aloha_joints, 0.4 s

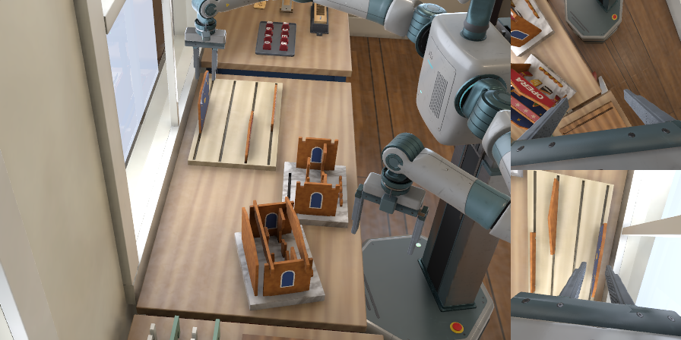R joints 96 42 -100 63 -84 85 -58, 747 -417 192, 3 0 -100, 98 -21 3, 44. L joints 100 84 -86 130 -80 100 -79, 400 445 257, 0 0 -100, -81 58 0, 128. Torso joints 723. Base. Camera 878 1407 1343, -13 -75 -65, -99 15 3
[1.749, 1.472, -1.504, 2.269, -1.404, 1.742, -1.382, 1.00, 1.677, 0.732, -1.749, 1.093, -1.462, 1.484, -1.004, 0.35, 0.723, 0.000, 0.000, 0.000]

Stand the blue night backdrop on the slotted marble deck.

[1.748, 1.472, -1.504, 2.268, -1.404, 1.742, -1.383, 1.00, 1.675, 0.728, -1.750, 1.084, -1.469, 1.477, -0.999, 0.35, 0.723, 0.000, 0.000, 0.000]
